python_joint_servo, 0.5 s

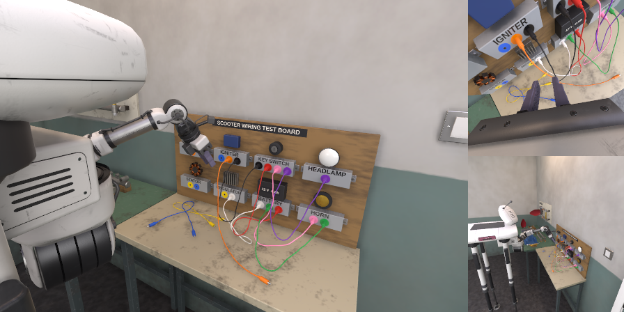R joints -73 89 66 113 -88 -80 -16, 760 95 286, 51 -22 -83, -40 -92 -1, 26. Torso joints 624. Base. Camera 84 -361 563, 84 44 -30, 47 -88 3
arm.servo_j([-1.279, 1.547, 1.155, 1.978, -1.540, -1.401, -0.287])
arm.gripper.move(0.026)
torso.move(0.624)
base.move(0.000, 0.000, 0.000)

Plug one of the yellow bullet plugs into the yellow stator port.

arm.servo_j([-1.373, 1.345, 1.209, 1.917, -1.721, -1.444, 0.424])
arm.gripper.move(0.000)
torso.move(0.629)
